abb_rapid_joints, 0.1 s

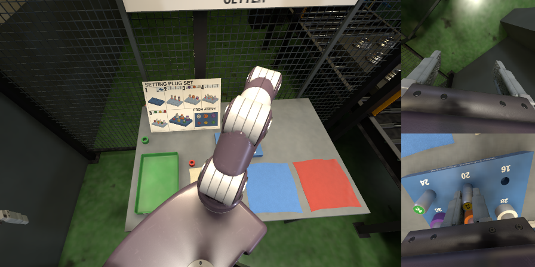R joints 69 44 43 83 1 10 -31, 187 -519 72, 0 0 -100, 63 77 0, 19. L joints 26 38 8 96 0 38 -26, 446 377 263, 0 0 -100, 0 100 0, 94. Torso joints 894. Base. Head -43 57. Camera -7 -49 906, 39 -37 -84, -68 -73 0
T_ROB_R: MoveAbsJ [69.3,43.7,43.2,82.9,1.5,10.2,-31.4], vmax, fine, tool0;
T_ROB_R: g_MoveTo 19.4;
T_ROB_L: MoveAbsJ [26.2,37.5,8.4,96.0,0.1,38.0,-26.2], vmax, fine, tool0;
T_ROB_L: g_MoveTo 94.0;
Set_torso [893.9];
Set_base [0.0,0.0,0.0];
Set_head [-43.0,57.2];

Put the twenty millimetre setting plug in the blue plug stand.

T_ROB_R: MoveAbsJ [69.2,44.4,43.3,82.4,1.2,9.8,-30.9], vmax, fine, tool0;
T_ROB_R: g_MoveTo 0.5;
T_ROB_L: MoveAbsJ [26.2,37.6,8.4,96.0,0.0,38.1,-26.2], vmax, fine, tool0;
Set_head [-42.9,57.2];
